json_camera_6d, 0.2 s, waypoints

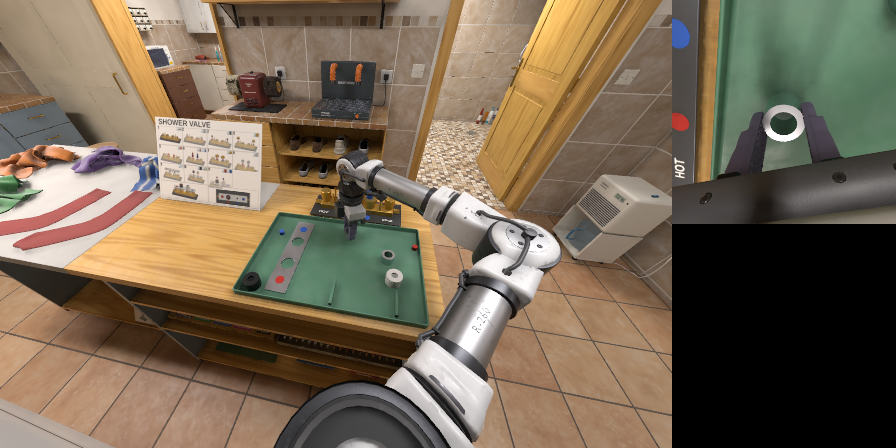R 43 23 702, 0 74 67, 28 65 -71, 34. Base. Camera 1381, 0 -74 -67
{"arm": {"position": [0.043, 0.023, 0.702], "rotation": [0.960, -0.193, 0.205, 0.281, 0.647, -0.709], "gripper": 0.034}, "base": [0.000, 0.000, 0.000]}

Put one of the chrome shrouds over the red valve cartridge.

{"arm": {"position": [0.043, -0.006, 0.690], "rotation": [0.938, -0.237, 0.254, 0.347, 0.632, -0.693], "gripper": 0.001}, "base": [0.000, 0.000, 0.000]}
